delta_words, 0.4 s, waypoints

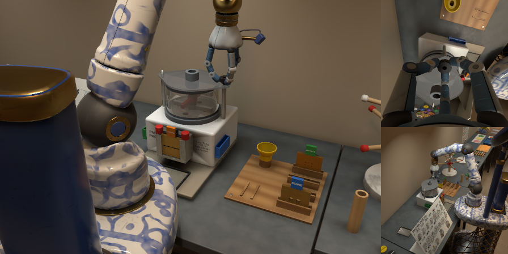R 90 389 991, -1 100 0, -69 -1 -72, 23, tips 0 -19 146, 18 9 147, -16 11 147. Base. Camera 654, -1 48 88, 100 2 0

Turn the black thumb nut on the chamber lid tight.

R down 1 open 10t500495500i505503500m495503500 B500499500
